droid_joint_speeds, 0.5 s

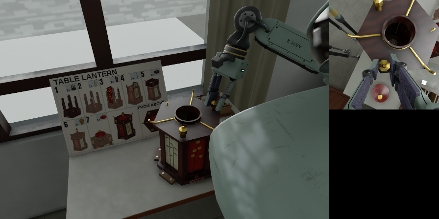R joints 76 104 -60 113 -42 101 -63, 553 -25 239, -17 37 -91, 91 41 0, 23. Torso joints 604. Base. Camera 62 263 653, 76 -19 -62, -28 -96 -4

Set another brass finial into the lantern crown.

[0.00, -0.01, -0.01, 0.01, -0.01, -0.01, 0.00, 0.69, 0.000, 0.000, 0.000, 0.000]
